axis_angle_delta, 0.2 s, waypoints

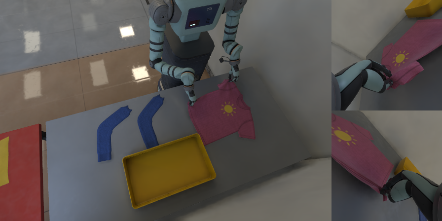R 450 -150 81, 0 0 -100, 100 4 0, 0, tips 11 44 99, 18 37 102, 3 47 105. L 388 160 127, 0 0 -100, -99 -17 0, 0, tips 14 -38 102, 23 -47 104, 4 -46 103. Base. Camera 813 -488 998, -36 16 -92, 31 95 4

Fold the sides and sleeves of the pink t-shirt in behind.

right position: -0.5 0.1 1.9; rotation: 0.01 0.11 -0.99 0.5; thumb: 0.5 1.7 -1.0; index: -0.2 -1.0 -0.6; middle: 0.1 -1.1 -0.5
left position: 0.8 0.1 3.0; rotation: 0.00 0.04 -1.00 1.5; thumb: 0.3 -2.3 -1.3; index: -0.6 1.6 -0.8; middle: 0.0 0.6 -0.3
